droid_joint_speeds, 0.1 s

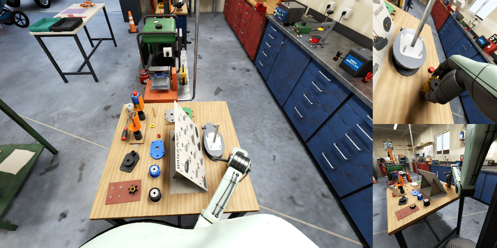R joints 77 7 103 4 -74 -6, 237 -519 855, 0 0 -100, 33 -94 0, 47, tips 23 25 150, 29 92 152, 4 91 152, -16 104 145. Torso joints 686. Base. Head -42 49. Camera 88 -53 1664, 49 -44 -75, -67 -74 0

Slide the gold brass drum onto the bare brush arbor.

[-0.02, 0.09, 0.44, 0.28, -0.54, -0.39, 0.73, 0.000, 0.000, 0.000, 0.000, 0.000, 0.000, 0.000, 0.000, 0.000, 0.000, 0.000, 0.000, 0.000, 0.000, 0.000, 0.00, 0.00, 0.00]
